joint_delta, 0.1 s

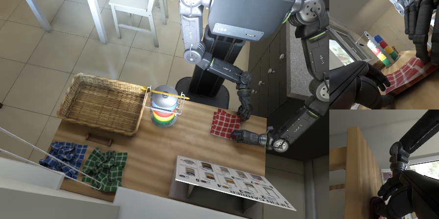R joints 5 -6 -83 73 -68 -68 54, 315 159 24, 66 -25 -71, 65 66 37, 15, tips 12 26 104, 20 53 106, 5 54 105, -8 34 53, -18 33 48. L joints 49 40 -102 59 -5 59 44, 420 141 22, -2 -57 -82, 3 82 -58, 15, tips 13 -26 105, 20 -53 106, 5 -53 105, -8 -34 54, -18 -33 49. Torso joints 774. Base. Camera 842 -171 1069, -42 -5 -91, -22 97 4

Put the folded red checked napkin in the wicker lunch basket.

R496500498503498496499505t500497500i500502500m500502500r500500502l500500501 L501502500505500497501506t500503500i500497500m500497500r500500501l500500500 B500500500
